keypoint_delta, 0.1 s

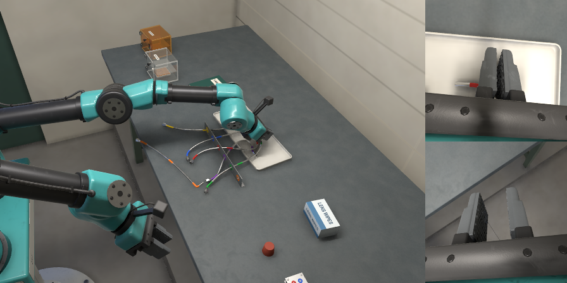R -83 753 463, 69 71 -10, -3 -10 -99, 26. L 226 902 1006, 68 67 29, 39 0 -92, 5. Camera 953, 3 69 73, 100 -4 0

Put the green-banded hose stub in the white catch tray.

R500500500 L499515501501496506504496497
